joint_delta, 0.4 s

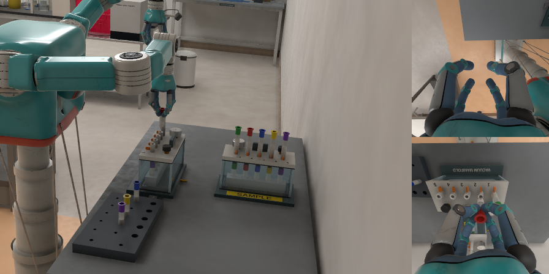R joints 94 23 -69 91 -86 94 -133, 407 10 1036, 0 -1 -100, 77 63 0, 9, tips 0 -10 123, 10 0 122, 0 12 123, -12 0 123. L joints 76 106 -49 115 -63 105 -18, 321 439 1169, -1 0 -100, 62 -78 0, 36, tips 0 25 123, 25 0 123, 0 -25 123, -25 0 123. Torso joints 464. Base. Camera 564 -1541 1555, -1 93 -36, 100 4 8

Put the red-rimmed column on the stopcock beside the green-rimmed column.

R496496490511485492512491t500516490i482502489m500474483r524502484 L500500500500500500500499t500500500i500500500m500500500r500500500 B500500500
